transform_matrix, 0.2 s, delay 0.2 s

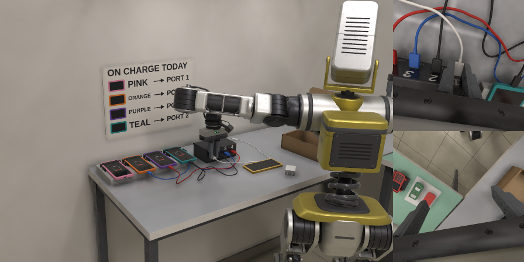R 291 -280 1139, 0 0 -100, 0 100 0, 110. L 289 435 859, -4 -4 -100, -63 78 0, 15. Base. Camera -1275 361 1518, 94 9 -33, 10 -99 2
right matrix: -1.000 0.000 0.000 0.291 0.000 1.000 0.000 -0.280 0.000 0.000 -1.000 1.139; gripper: 0.110
left matrix: -0.779 -0.625 -0.044 0.289 -0.624 0.781 -0.036 0.435 0.057 -0.001 -0.998 0.859; gripper: 0.015
base: 0.000 0.000 0.000

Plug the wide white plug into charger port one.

right matrix: -1.000 0.000 0.001 0.290 0.000 1.000 0.000 -0.281 -0.001 0.000 -1.000 1.139
left matrix: -0.779 -0.625 -0.045 0.288 -0.624 0.781 -0.035 0.435 0.057 0.000 -0.998 0.861; gripper: 0.030
